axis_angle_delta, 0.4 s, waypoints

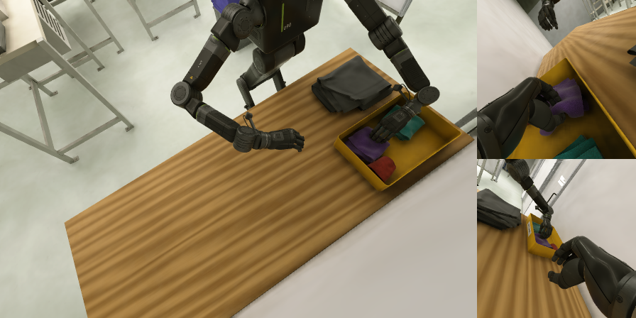R 421 -275 988, 19 40 -90, 39 81 44, 22, tips 15 29 124, 21 65 125, 4 65 125, -12 66 122, -28 67 109. L 553 92 844, 0 -37 -93, 0 93 -37, 25, tips 15 -26 124, 21 -66 126, 4 -66 126, -13 -68 122, -29 -69 110. Base. Camera 707 -587 1786, -41 12 -91, 54 83 -14

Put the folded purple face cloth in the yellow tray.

right position: 0.0 0.0 0.0; gripper: 2.1; thumb: 0.0 -0.1 0.0; index: 0.0 0.0 0.0; middle: 0.0 0.0 0.0; ring: 0.0 0.0 0.0; little: 0.0 0.0 0.0
left position: 0.0 0.6 0.3; rotation: 1.00 0.02 0.09 2.1; gripper: 3.7; thumb: 0.0 0.6 0.0; index: 0.0 -0.7 -0.1; middle: 0.1 -0.7 -0.1; ring: 0.1 -0.5 -0.1; little: 0.1 -0.6 -0.1
base: 0.0 0.0 0.0
